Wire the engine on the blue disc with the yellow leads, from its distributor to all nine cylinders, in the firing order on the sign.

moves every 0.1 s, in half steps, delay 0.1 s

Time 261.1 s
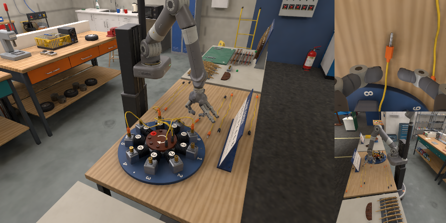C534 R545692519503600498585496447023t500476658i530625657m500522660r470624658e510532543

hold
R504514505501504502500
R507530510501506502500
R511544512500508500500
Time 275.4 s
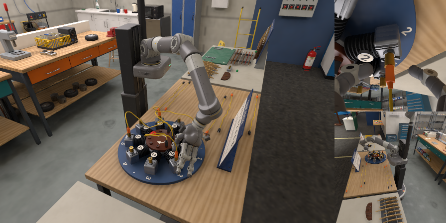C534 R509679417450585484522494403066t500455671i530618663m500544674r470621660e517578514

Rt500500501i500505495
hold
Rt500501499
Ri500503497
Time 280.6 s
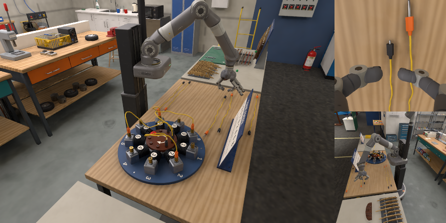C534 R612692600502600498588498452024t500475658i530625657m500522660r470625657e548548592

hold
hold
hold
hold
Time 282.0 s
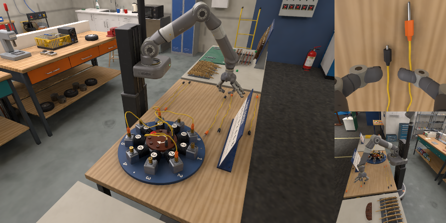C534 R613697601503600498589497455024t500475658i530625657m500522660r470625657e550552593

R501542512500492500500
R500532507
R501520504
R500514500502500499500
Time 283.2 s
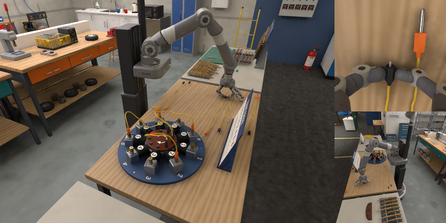C534 R614707603503600499591497459013t500481658i530625657m500517660r470625657e554558594

Rt500498500m500499500
Rt500500499i500498501m500497498r500498502
Rt500501498i500496504m500496497r500494505
Rt500503498i500493506m500495497r500493506
Ri500492506m500496499r500492506
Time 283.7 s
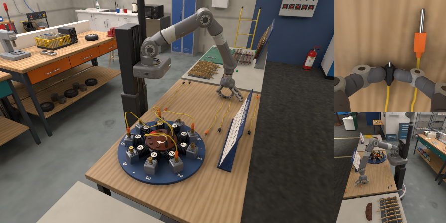C534 R614707603503600499591497459011t500481657i530622659m500515659r470621660e554558594

Ri500494505r500492506
Ri500495504r500493505
Ri500495503m500496499
Rt500503499i500498501
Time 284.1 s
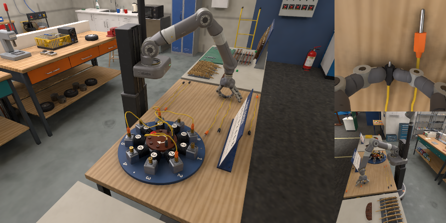C534 R614706603503600499591497459010t500481657i530615665m500515660r470613666e554558594

Ri500499501
Ri500498501m500496498
R500498500
R500494500i500499500r500498501
R499466498501500502500i500499501
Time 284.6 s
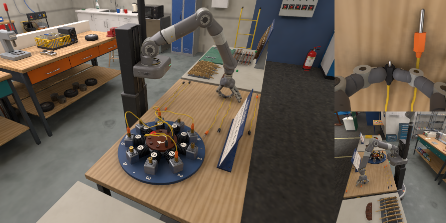C534 R614706603503600499591496459008t500482657i530611667m500513659r470612667e553557594

R498420497501502504500
R493390483502516506500t500503499i500497502m500495498r500498501e455432479
R481384464502534503500t500504499i500496503r500496503e445426476
R472390449502548503500i500495503m500494497r500495504
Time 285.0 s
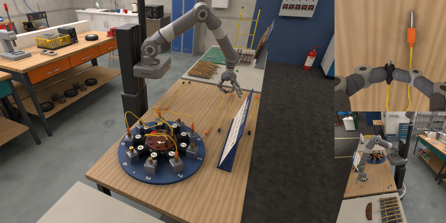C534 R612688601501600500588499452008t500482657i530609669m500513659r470609668e544543590

R467394438501558502500t500505498i500495503m500493497r500494504
R463398433500564503500t500506498m500491496r500494504
R463400430500566503500t500506497i500495503
R463400430501566502500i500494503m500490495r500495502
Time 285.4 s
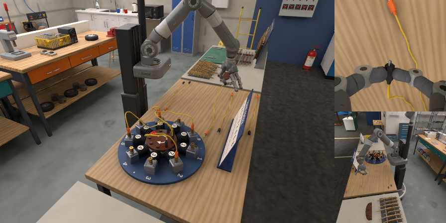C534 R605665587501600500558500419007t500483658i530604672m500513660r470603673e529528588

R463400430501566502500r500497501
R462400431500566503500i500496502r500497501
R463400433500564503500i500496502r500496502
R465398432500564503500
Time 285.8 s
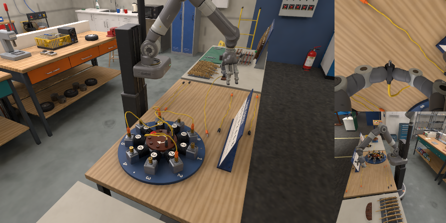C534 R596643572501600501512500401007t500483658i530599675m500513660r470599674e513518588

R463398430498566501500
R463400430498566501500
R463400433500566503500
R465400432500566503500i500498500r500499500
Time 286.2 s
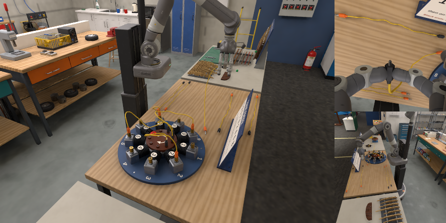C534 R588621558501600500462500407007t500483658i530596676m500513660r470596676e500513588

R463398430501566502500
R463398433501566502500
R464400434500566503500
R467412455499564506500
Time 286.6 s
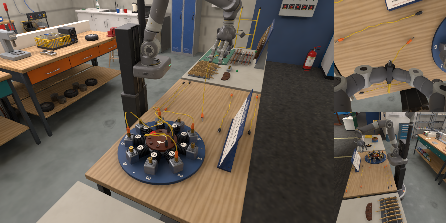C534 R580598543501600501422501437007t500483658i530594676m500513660r470594676e492510587

R471428487502564509500
R470468493502560509500
R463524473502554509500
R458564444502542506500
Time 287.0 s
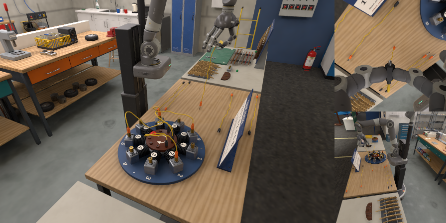C534 R573587538497600502402497479007t500483658i530594676m500513660r470595676e490510586

R460574418500530503500
R458572406500524500500
R457570405499524498500
R457570405496522498500
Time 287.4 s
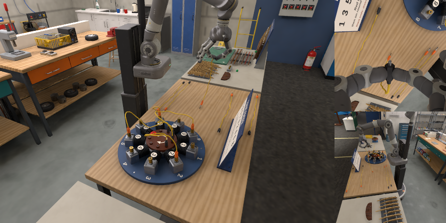C534 R563604521495600504400495503007t500483658i530594676m500513660r470595676e496512581

R457570405496522498500
R457572405499522498500
R459572404499522498500
R459570404496522498500
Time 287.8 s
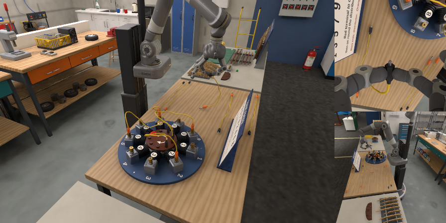C534 R554620500497600504402496520007t500483658i530594676m500513660r470595676e505517572

R457570405496522498500
R458570406496522498500e531536435
R460570405496522498500e526542431
R459570404496522498500e525548429
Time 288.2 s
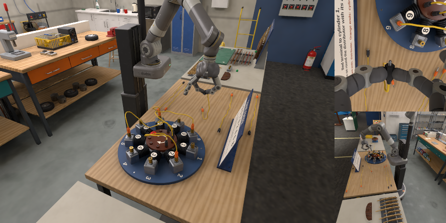C534 R544635478498600503407497537007t500483658i530594676m500513660r470595676e513526557

R460570405496522498500e523554426
R461572407496522498500e517558425
R464572410496520498500e511562427
R466572416496516498500e506564431
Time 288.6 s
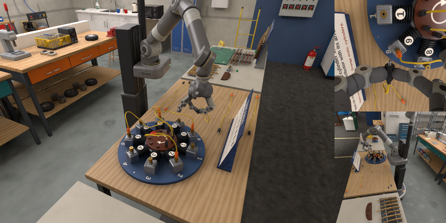C534 R535652458499600502415498552007t500483658i530594676m500513660r470595676e517539540

R469574428496514498500e503562436
R475574439497510500500e500560443
R479574448497506500500
R484566462
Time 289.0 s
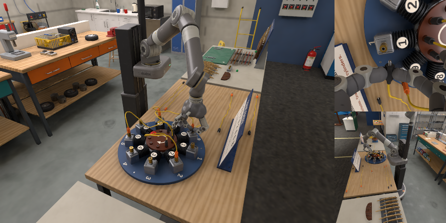C534 R528668442499600501420499560007t500483658i530595675m500513660r470595676e517554526

R491554474
R498538484
R500522493t500506497i500495503
Ri500495503
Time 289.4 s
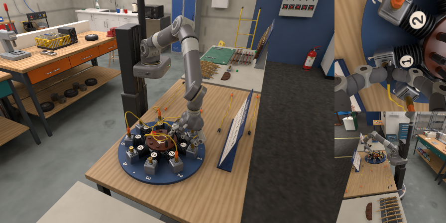C534 R526676437497600502421497562007t500483658i530605670m500513660r470595676e518561522

hold
hold
R498518497496496491500
R498524497495494489500
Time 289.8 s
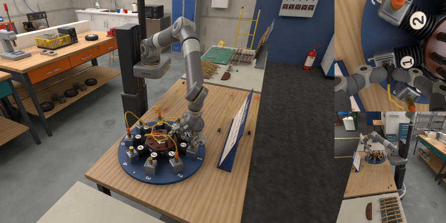C534 R527677437496600502422496562007t500483658i530606670m500513660r470595676e519561522

R498528497495494486500
R498532497494494485500i500493504
R498534497
R503530500
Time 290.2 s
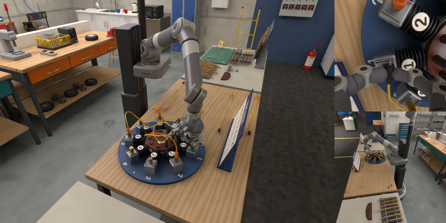C534 R526681436499600500421499561008t500483657i530605670m500514660r470595676e517562521

R505524504i500494503
R508522504i500495503
R510516503
R509510506
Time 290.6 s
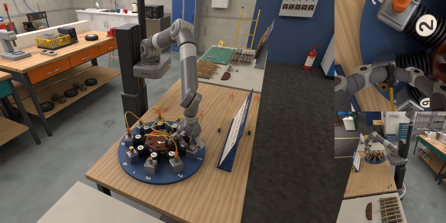C534 R525685436502600499420503561009t500483657i530597675m500515661r470595676e516563520

R511510504
hold
R509510506
hold
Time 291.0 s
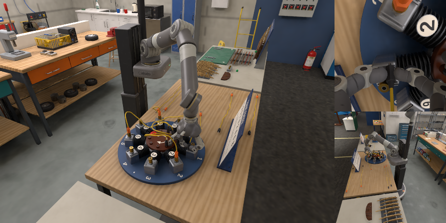C534 R525685436502600499420503560009t500483657i530597675m500515660r470595676e516563520

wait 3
Rt500512494i500502499m500479488r500504498
Rt500520488i500503498m500468477r500505498
R511510504t500524484i500501500m500461469r500503499
R506506501i500499501r500499500
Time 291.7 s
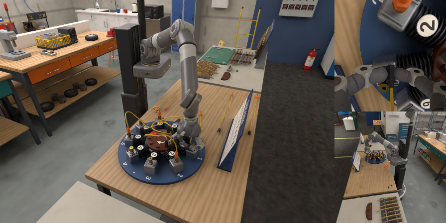C534 R525685436503600499420503560009t500483657i530598674m500516660r470599674e516563520

R503494498i500498501r500497502
R499462496r500497502
R498426494i500498501m500461468r500497501
R496406498
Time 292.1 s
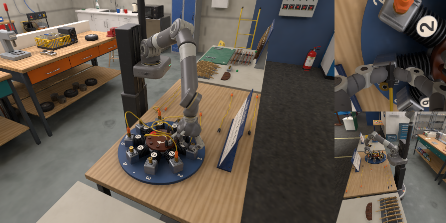C534 R525680435503600499420503560008t500484658i530596676m500515661r470597676e515558521

R498406501
R498406501
R494406502
R482410503502498499500
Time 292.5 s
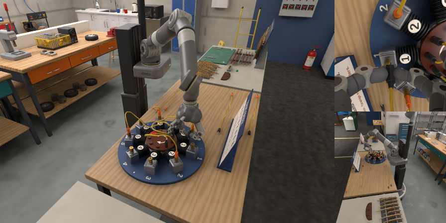C534 R524659435503600498420504560008t500484658i530595676m500515661r470594676e513548527

R466418505504498499500
R442444508508498497500e457470502
R418470513511498494500
R403490514514498495500
